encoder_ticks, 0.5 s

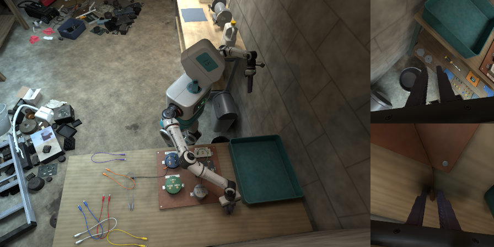R joints 94 35 -119 53 -92 55 56, 687 -408 18, 36 -22 -91, 53 85 0, 24. L joints 100 104 -67 124 -64 84 30, 354 365 272, 44 -36 -82, -1 -92 40, 20. Torso joints 376. Base. Camera 494 -768 1411, -27 44 -86, 80 59 6
3113,2444,693,2653,999,2671,2690,24,3187,3232,1283,3457,1325,3005,2393,20,376,0,0,2048

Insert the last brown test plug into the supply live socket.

3141,2477,639,2788,830,2618,2882,24,3187,3233,1283,3457,1324,3004,2392,20,376,0,0,2048
